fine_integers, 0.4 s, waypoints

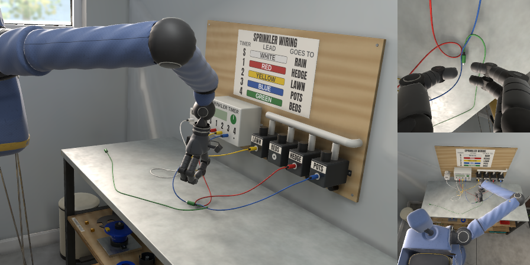R 670 -409 982, -3 8 -100, -89 -46 -1, 24, tips 0 -24 159, 15 23 160, -15 22 160. Base. Camera -160 -1661 1583, 53 80 -27, 84 -54 6
67015,-40915,98191,-26429,16004,1046,2379,0,-2376,15856,1517,2259,15995,-1517,2247,15983,0,0,0

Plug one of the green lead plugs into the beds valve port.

66781,-40207,92189,-26924,16146,-53,1874,0,-2076,15806,1517,2010,15992,-1517,1999,15980,6,5,1
